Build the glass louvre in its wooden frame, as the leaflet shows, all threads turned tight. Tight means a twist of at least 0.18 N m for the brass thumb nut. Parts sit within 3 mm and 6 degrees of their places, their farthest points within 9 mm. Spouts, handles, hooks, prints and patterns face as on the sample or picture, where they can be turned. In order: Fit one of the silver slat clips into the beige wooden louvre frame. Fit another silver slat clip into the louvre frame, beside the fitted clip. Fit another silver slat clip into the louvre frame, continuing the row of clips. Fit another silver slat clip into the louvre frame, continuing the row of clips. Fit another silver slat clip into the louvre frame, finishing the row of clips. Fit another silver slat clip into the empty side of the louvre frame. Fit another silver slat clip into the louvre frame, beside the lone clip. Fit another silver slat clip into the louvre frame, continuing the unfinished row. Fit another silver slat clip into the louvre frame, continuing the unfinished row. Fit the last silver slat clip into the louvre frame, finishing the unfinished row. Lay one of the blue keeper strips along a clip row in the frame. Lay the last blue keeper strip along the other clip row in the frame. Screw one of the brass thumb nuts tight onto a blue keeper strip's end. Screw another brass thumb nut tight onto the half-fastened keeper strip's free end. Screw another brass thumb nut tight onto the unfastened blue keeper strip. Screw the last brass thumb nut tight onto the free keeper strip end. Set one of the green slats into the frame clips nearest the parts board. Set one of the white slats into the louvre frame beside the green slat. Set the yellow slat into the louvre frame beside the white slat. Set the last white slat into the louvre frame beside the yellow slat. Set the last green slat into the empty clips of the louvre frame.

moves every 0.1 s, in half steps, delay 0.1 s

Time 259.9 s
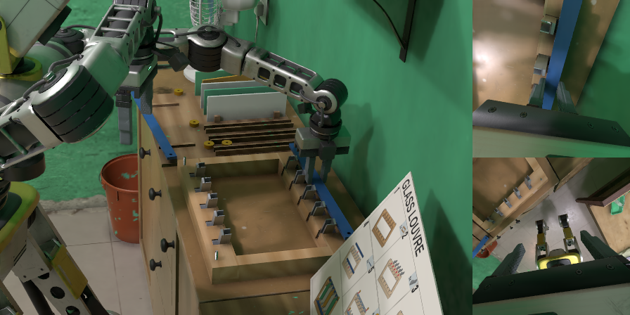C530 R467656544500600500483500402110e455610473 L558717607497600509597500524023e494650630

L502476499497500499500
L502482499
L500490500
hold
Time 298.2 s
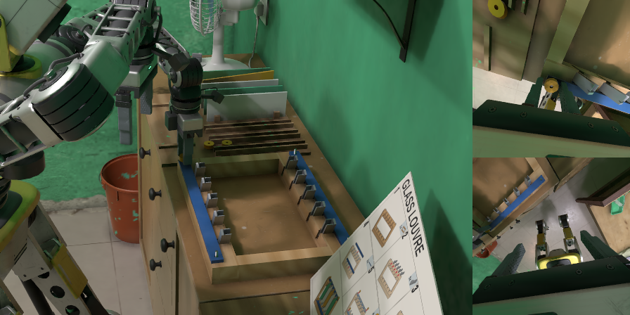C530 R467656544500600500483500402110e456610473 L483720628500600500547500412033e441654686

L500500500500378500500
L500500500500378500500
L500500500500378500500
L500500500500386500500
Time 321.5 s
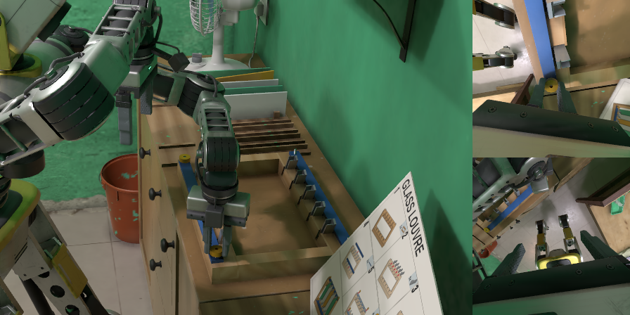C530 R467656544500600500483500402110e456609473 L505719539500600500598500482024e492671609

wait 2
L500500500498550501500
L500500500498600501500
L500500500498620501500
L500500500498620501500
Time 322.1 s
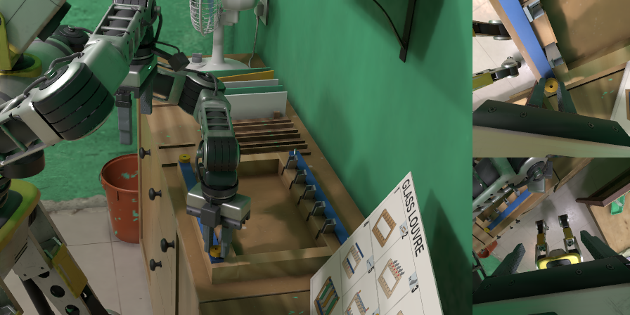C530 R467656544500600500483500402110e456609473 L505719539500600500586500449024e493669610

L500500500498622501500
L500500500498622501500
L500500500498622501500
L500500500498622501500
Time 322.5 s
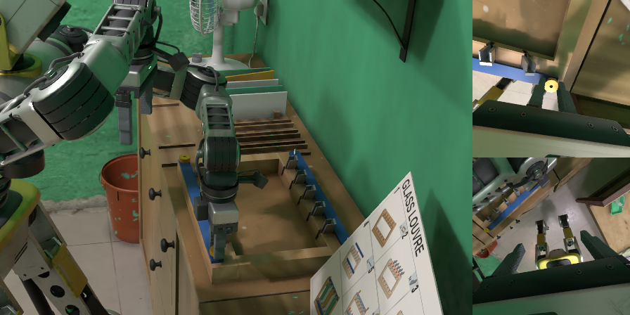C530 R467656544500600500483500402110e456609473 L505719539500600500515500401024e494666610

L500500500498622501500
L500500500498622501500
L498500501498624501500
L498500501498624501500
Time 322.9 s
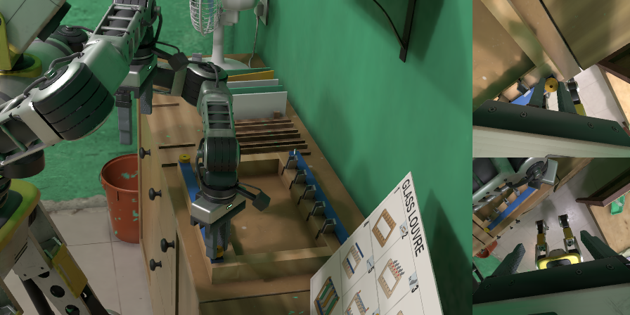C530 R467656544500600500483500402110e456609473 L505719539500600500433500426024e494664610

L498500501498622501500
L498500501498622501500
L498500501498622501500
L498500501500622500500
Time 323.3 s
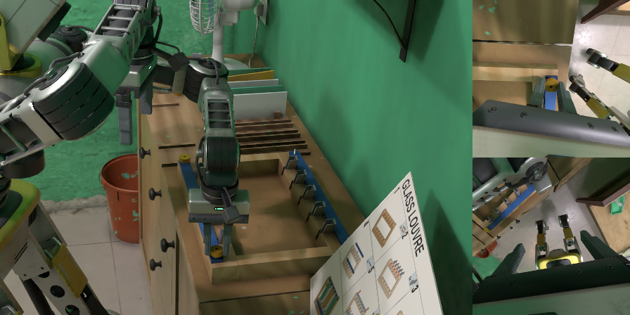C530 R467656543500600500483500402110e456609473 L505719539500600499400500506024e495661610

L500502500500622500500
L500502500500624500500
L500502500500624500500
L501502502500622500500
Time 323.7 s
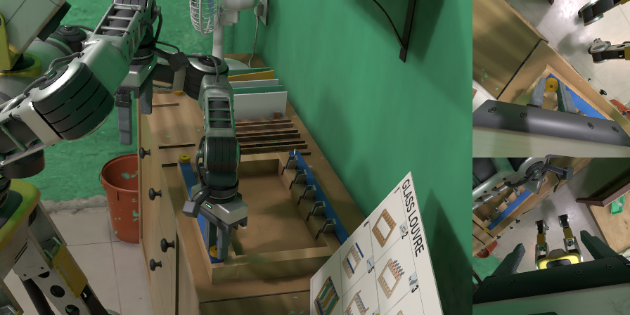C530 R466656544500600500483500402110e456609473 L505719539500600500442500582024e495660610

L501502502498622501500
L501502502498622501500
L500502500498622501500
L500502500498606501500
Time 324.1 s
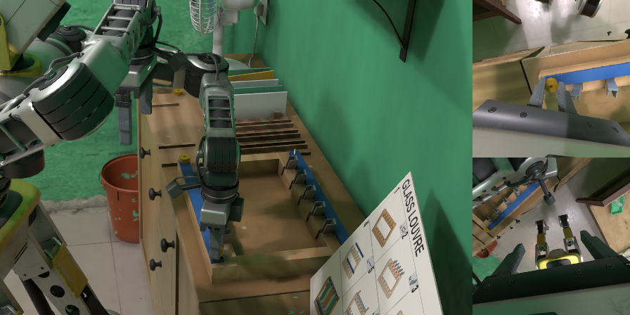C530 R466656543500600500483500402110e456609473 L505719539500600500528500596024e495658610

L500502500498524501500
L500502500500434500510
L500502500500388500500
L500500500500378500500
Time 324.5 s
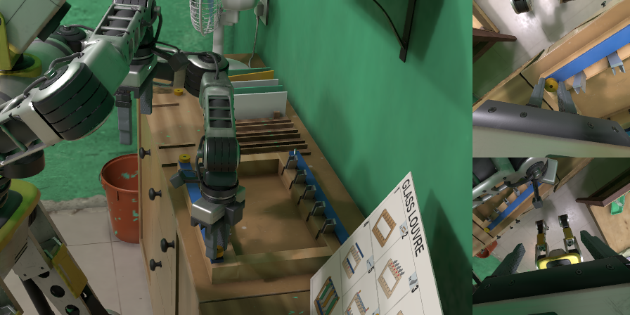C530 R467656544500600500483500402110e456609473 L505719539500600500547500588034e495658610

L500500500500376500500
L500500500500376500500
L500500500500378500500
L500500500500378500500
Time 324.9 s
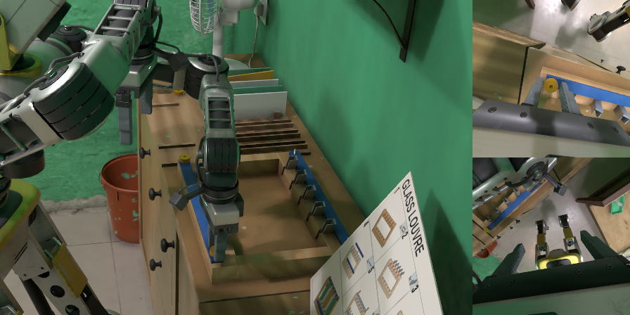C530 R467656544500600500483500402110e456609473 L505720539500600500460500592034e495659610

L500500500500378500500
L500500500500378500500
L500500500502378499500
L500502500502378499500
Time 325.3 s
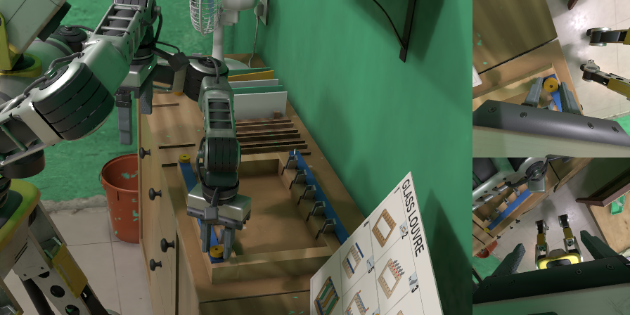C530 R467656544500600500483500402110e456609473 L505720539499600500404499526034e495661610

L499500498500378500500
L500500500500378500500
L500500500500378500500
L500500500502378499500
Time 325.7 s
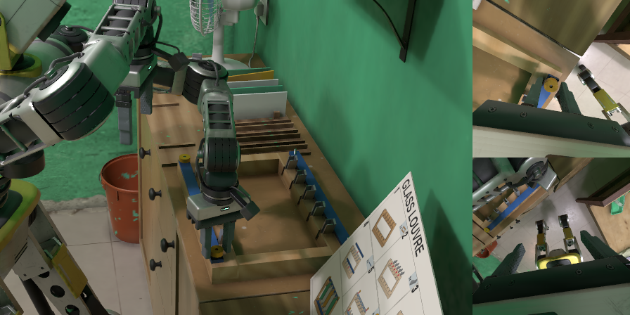C530 R467656544500600500483500402110e456609473 L505720539499600500419499442034e494663610

L500500500502378499500
L500500500500378500500
L500500500500376500500
L500500500500376500500
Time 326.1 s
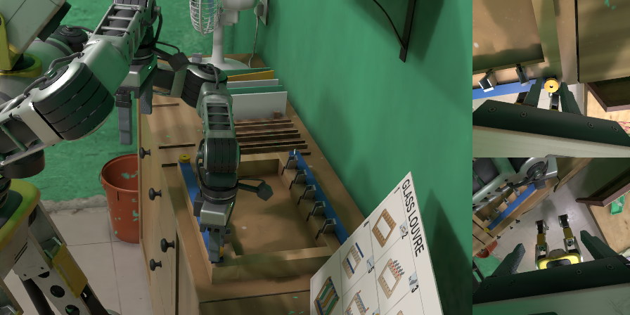C530 R467656544500600500483500402110e456609473 L505720539500600500494500400034e494665610

L499500498502378499500
L500500500502378499500
L500500500500378500500
L500502500500386500500e494520499
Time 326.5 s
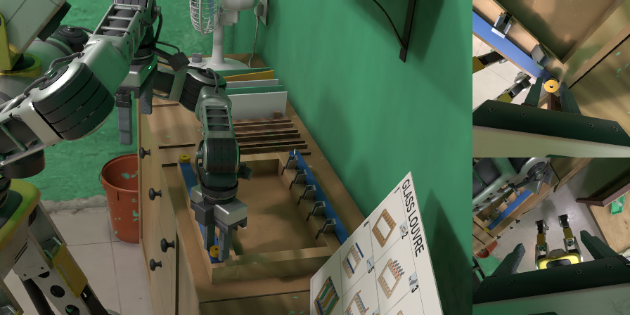C530 R467656544500600500483500402110e456609473 L505720539500600500575500434034e493668610

L500500500500428500500
L500500500500472500500
hold
hold
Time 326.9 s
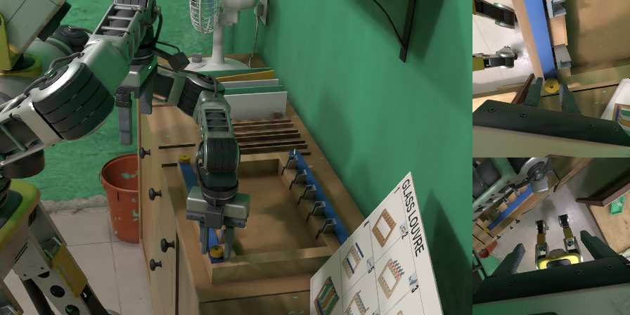C530 R467656544500600500483500402110e456609473 L505720539500600500598500482034e493671610

L500500500500550500466
L500500500500600500500
L500500500500622500500
L500500500500622500500
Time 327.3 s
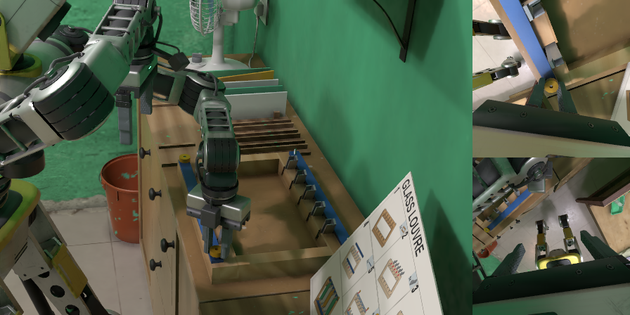C530 R467656544500600500483500402110e456609473 L505720539500600500586500450025e493669610

L500500500500622500500
L500500500500618500500
L500500500500590500500
L500500500500560500500
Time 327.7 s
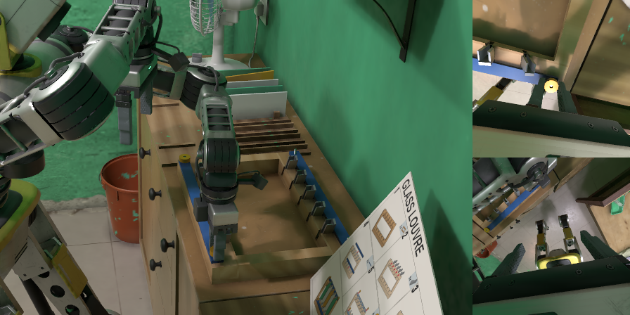C530 R467656544500600500483500402110e456609473 L505720539500600500516500401025e494666610

L500500500500544500500
L500500500500540500500
L500500500500540500500
L500500500500546500500
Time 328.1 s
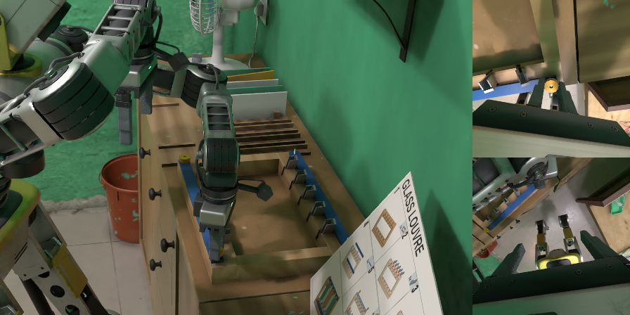C530 R467656544500600500483500402110e456609473 L505720539500600500478500402025e494665610

L500500500500572500500
L500500500500602500500
L500500500500618500500
L500500500500616500500
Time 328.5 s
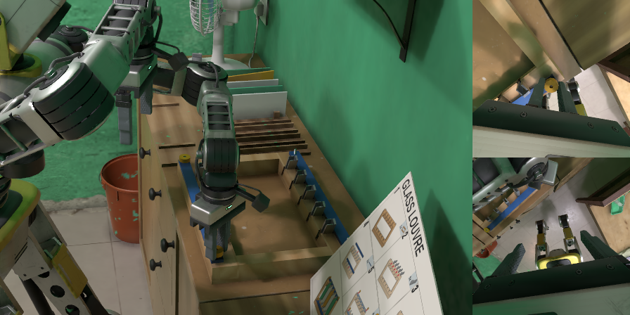C530 R467656544500600500483500402110e456609473 L505720539500600500432500426025e494663610

L500500500500590500500
L500500500500560500500
L500500500501544502500
L500500500501540502500
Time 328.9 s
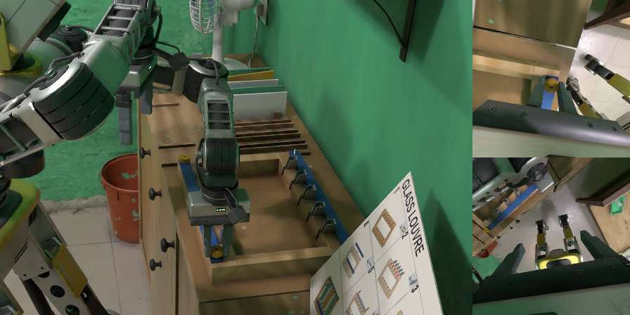C530 R467656544500600500483500402110e456609473 L505720539500600500401500484025e494662610

L500500500500540500500
L500500500500540500500
L500500500501540502500
L500500500500540500500
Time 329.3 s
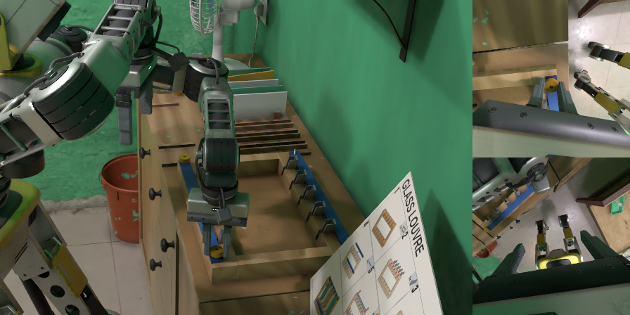C530 R467656544500600500483500402110e456609473 L505720539500600500401500513025e495661610

L500500500500540500500
L500500500501540502500
L500500500500540500500
L500500500500546500500
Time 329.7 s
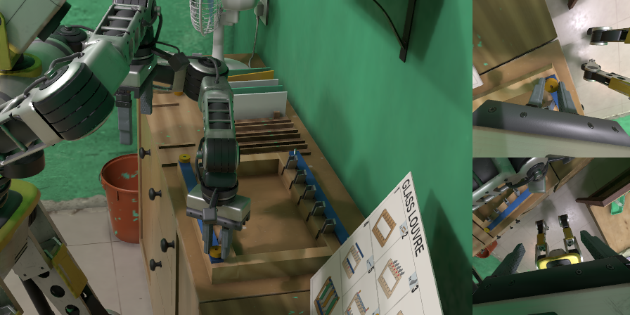C530 R467656544500600500483500402110e456609473 L505720539500600500409500542025e495661610

L500500500501574502500
L500500500501604502500
L500500500500618500500
L500500500501622502500
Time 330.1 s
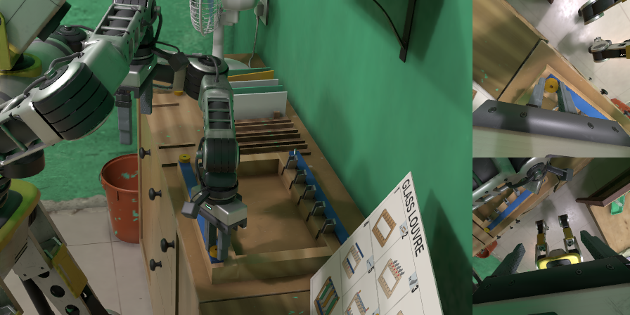C530 R467656544500600500483500402110e456609473 L505720539500600500443500582025e495660610

L500500500501622502500
L500500500500622500500
L500500500500622500500
L500500500501606502500
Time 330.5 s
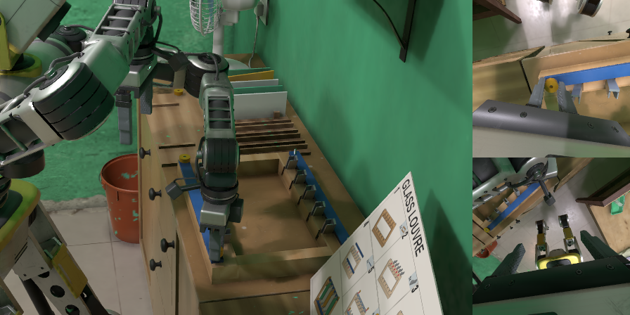C530 R467656544500600500483500402110e456609473 L505720539500600500528500596025e495658610

L500500500501524502500
L500500500500434500510
L500500500500388500508
L500500500501378502500
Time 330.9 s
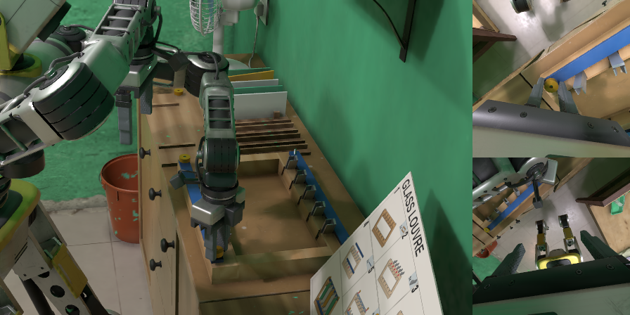C530 R467656544500600500483500402110e456609473 L505720539500600499546500589035e495658610

L500500500501378502500
L500500500500378500500
L500500500500378500500
L500500500500376500500
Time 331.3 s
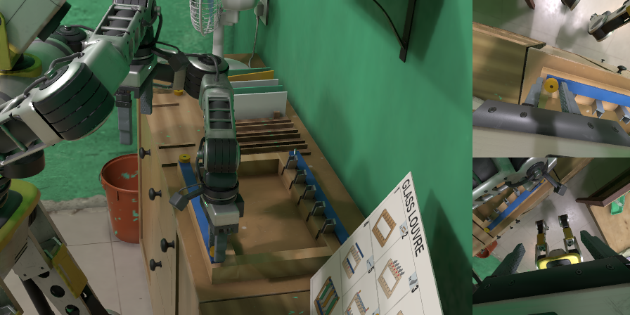C530 R467656544500600500483500402110e456609473 L505720539500600500461500592033e495659610

L500500500500376500500
L498500501500378500500
L500500500500378500500
L500500500500378500500
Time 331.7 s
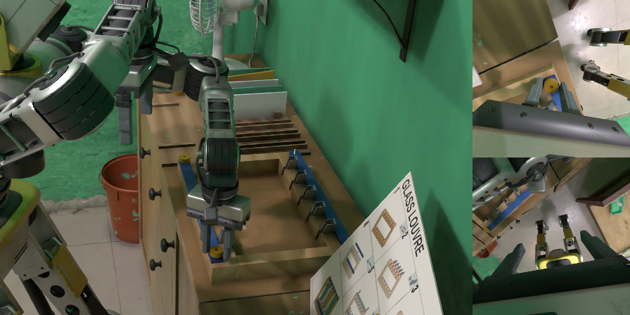C530 R467656544500600500483500402110e456609473 L505720539500600500404500526033e495661610

L500500500501378502500
L500500500501378502500
L500500500502378499500
L500500500502378499500
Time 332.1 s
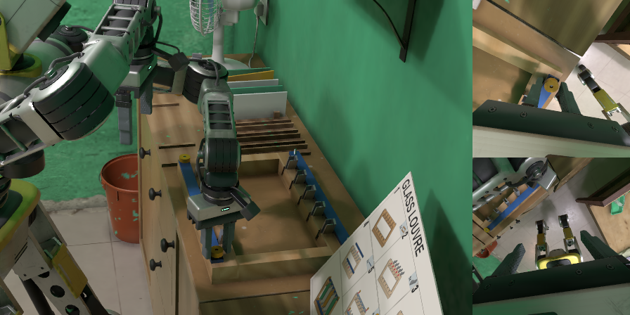C530 R467656544500600500483500402110e456609473 L505720539499600500419499441033e494663610

L500500500500378500500
L500500500500378500500
L500500500502378499500
L500500500502378499500e495522496
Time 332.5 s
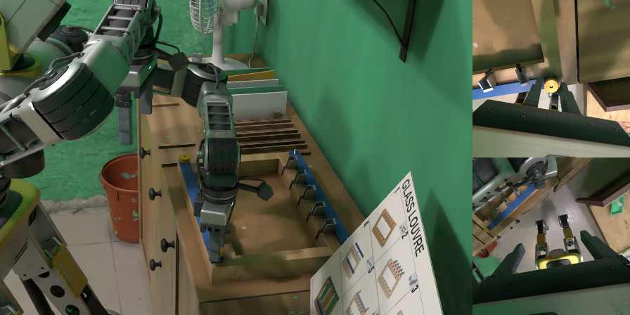C530 R467656544500600500483500402110e456609473 L505720539500600500495500400033e494665610

L500500500500376500500
L500502500500382500500
L500500500500412500500
L500500500500442500500
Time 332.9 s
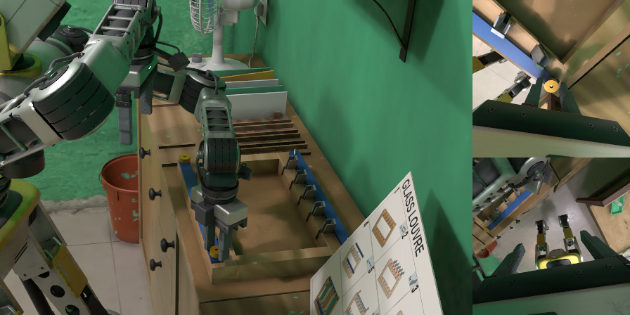C530 R467656544500600500483500402110e456609473 L505720539500600500574500433033e493669610

L500500500500456500500
L500500500500458500500
L500500500500460500500
L500500500500464500500
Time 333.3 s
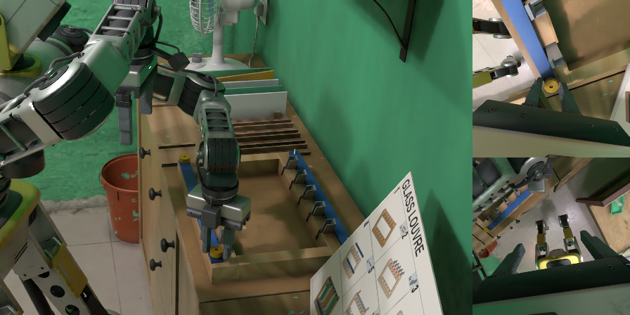C530 R467656544500600500483500402110e456609473 L505720539500600500594500465033e493670610

L500500500500478500500
L500500500500492500500
hold
hold
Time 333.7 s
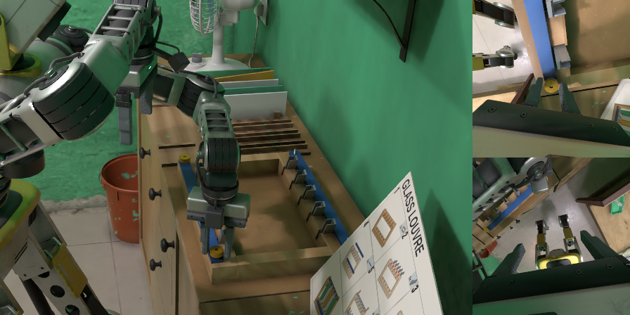C530 R467656544500600500483500402110e456609473 L505720539500600500598500482033e492671610

L500500500500550500467
L500500500500600500500
L500500500500620500500
L500500500500622500500
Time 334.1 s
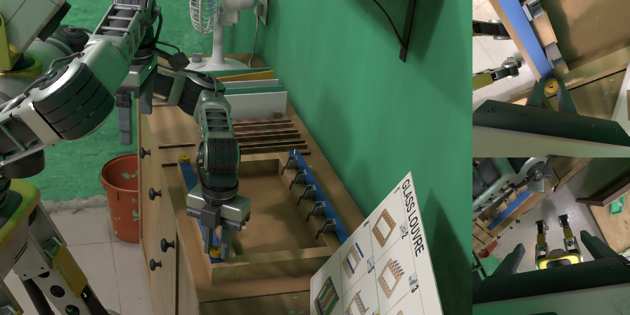C530 R467656544500600500483500402110e456609473 L505720539500600500586500449024e493670610

L500500500500622500500
L500500500500622500500
L500500500500622500500
L500500500500622500500
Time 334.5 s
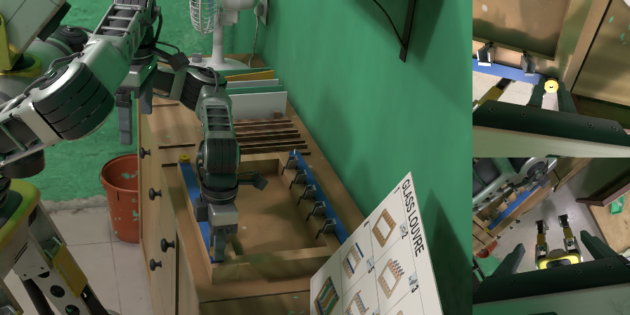C530 R467656544500600500483500402110e456609473 L505720539500600500515500401024e494666610

L500500500500622500500
L500500500500622500500
L500500500500622500500
L500500500498624501500
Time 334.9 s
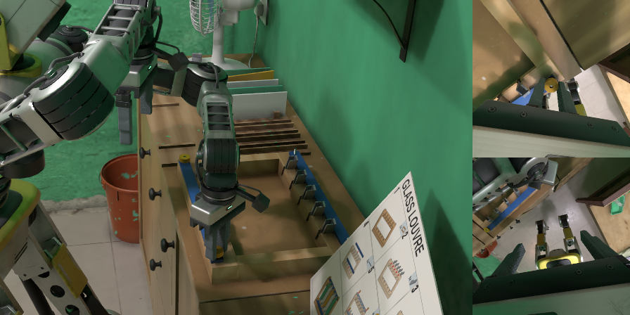C530 R467656544500600500483500402110e456609473 L505720539500600500433500426024e494664610

L500500500498624501500
L500500500500622500500
L500500500500622500500
L500500500501622502500
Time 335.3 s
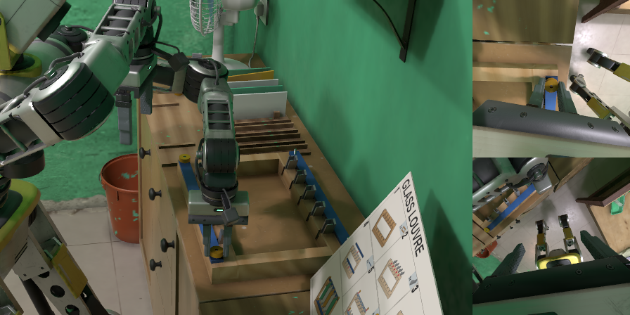C530 R467656544500600500483500402110e456609473 L505720539500600500400500506024e495661610

L500500500501622502500
L500500500501622502500
L500500500501622502500
L500500500501624502500
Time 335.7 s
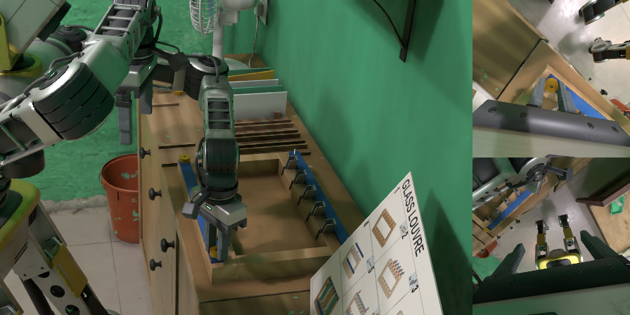C530 R467656544500600500483500402110e456609473 L505720539500600500442500582024e495660610

L500500500501624502500
L500500500501622502500
L500500500501622502500
L500500500501606502500
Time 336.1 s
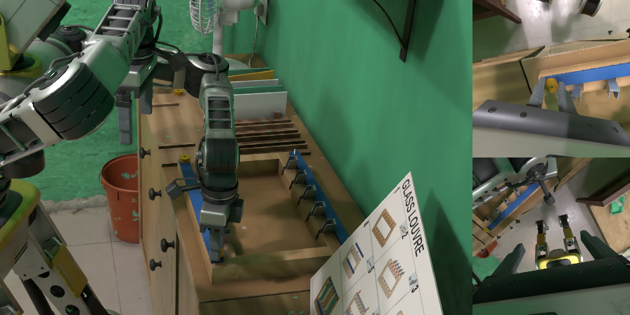C530 R467656544500600500483500402110e456609473 L505720539500600499528500596024e495658610

L500500500501524502500
L500500500501434502510
L500500500503386501509
L500500500503378501500
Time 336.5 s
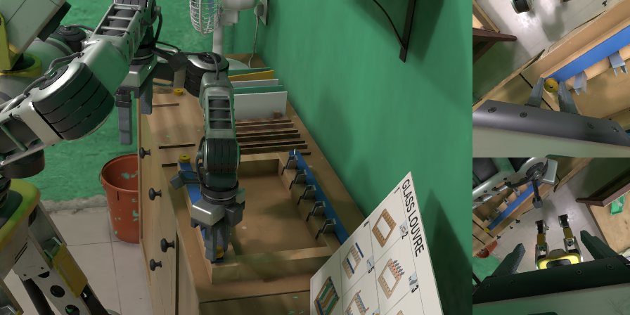C530 R467656544500600500483500402110e456609473 L505720539500600499547501588034e495658610

L500500500500378500500
L500500500500378500500
L500500500500378500500
L500500500500378500500
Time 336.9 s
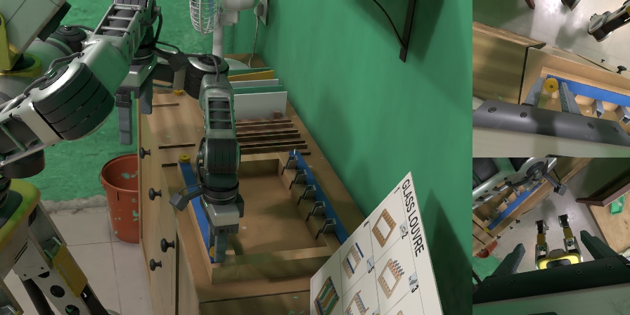C530 R467656544500600500483500402110e456609473 L505720539500600500460500592033e495659610

L498500501500378500500
L498500501502378499500
L500500500502376499500
L502500499500376500500
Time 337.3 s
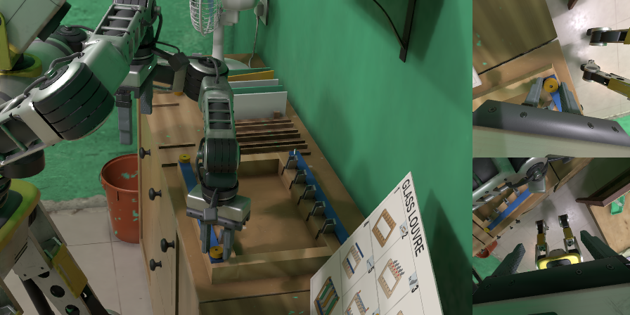C530 R467656544500600500483500402110e456609473 L505720539500600500404500527033e495661610

L500500500500378500500
L500500500500378500500
L500500500500378500500
L500500500500378500500
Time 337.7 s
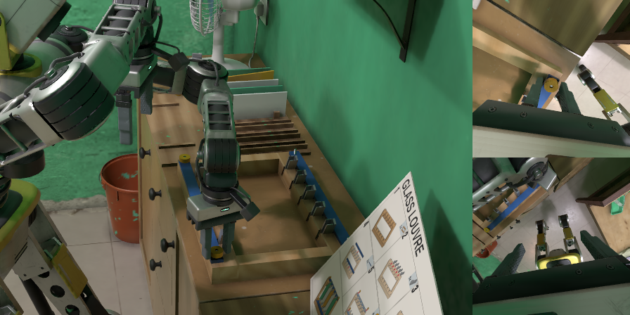C530 R467656544500600500483500402110e456609473 L505720539500600500419500441033e494663610

L500502500502378499500
L500500500502378499500
L500500500500378500500
L500500500500378500500
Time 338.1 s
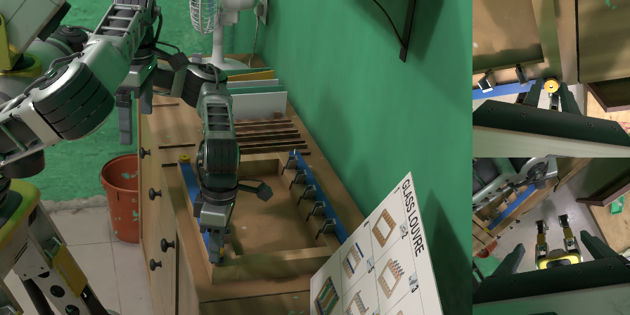C530 R467656544500600500483500402110e456609473 L505720539500600500495500400033e494665610

L500500500500378500500
L500500500500378500500
L500500500500378500500
L500500500500386500500
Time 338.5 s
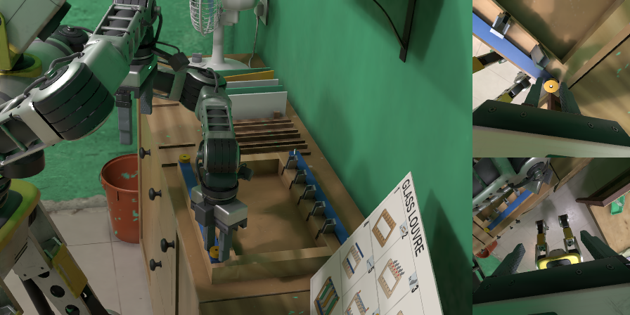C530 R467656544500600500483500402110e456609473 L505720539500600500574500433033e493668610

L500500500500426500500
hold
L500500500501496502500
hold
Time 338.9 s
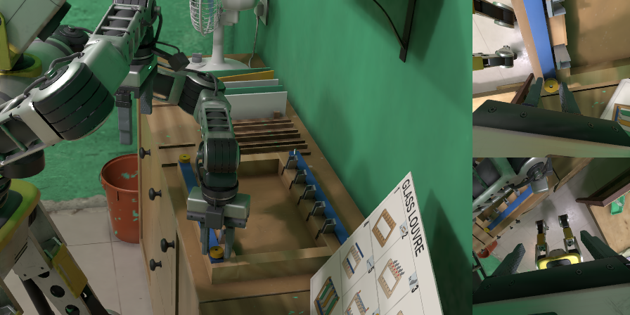C530 R467656544500600500483500402110e456609473 L505720539500600499598500482033e493670610

hold
L500500500500550500466
L500500500500600500500
L500500500499620498500
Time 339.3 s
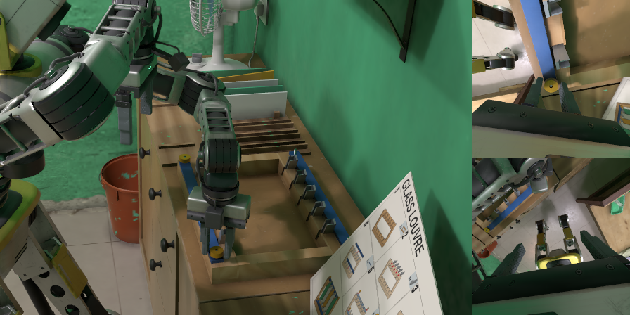C530 R467656544500600500483500402110e456609473 L505720539499600500595501469025e493669610

L500500500499622498500
L500502500500622500500
L500502500498622501500
L500502500498622501500
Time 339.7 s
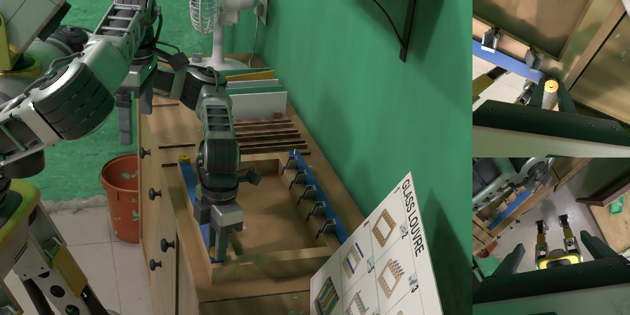C530 R467656544500600500483500402110e456609473 L505720539500600500537501407024e494666610

L500502500498622501500
L500502500498622501500
L500502500498622501500
L500502500498622501500
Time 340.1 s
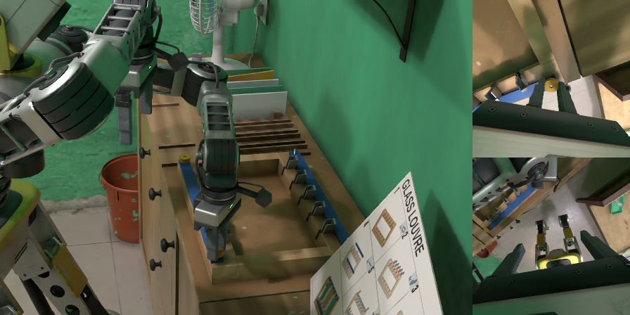C530 R466656544500600500483500402110e456609473 L505720539500600501451501413024e494663610

L500502500498624501500
L500502500499624503500
L500502500499622503500
L500502500499622503500
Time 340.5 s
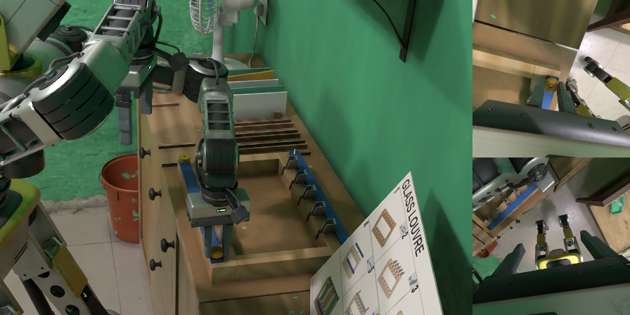C530 R467656544500600500483500402110e456609473 L505720539501600500401501485024e495661610

L500502500499622503500
L500502500501622502500
L500502500501622502500
L500502500501622502500
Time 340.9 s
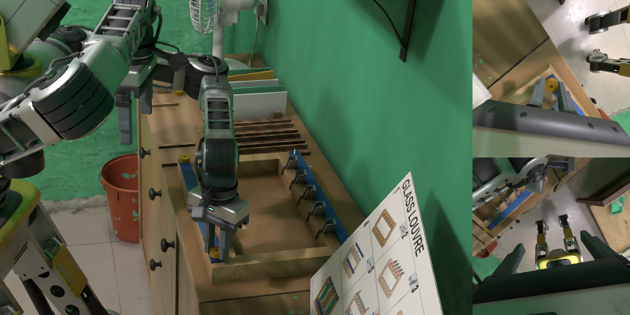C530 R467656544500600500483500402110e456609473 L505720539501600500426501567024e495660610

L500502500501622502500
L500502500501624502500
L500502500501624502500
L500502500501622502500
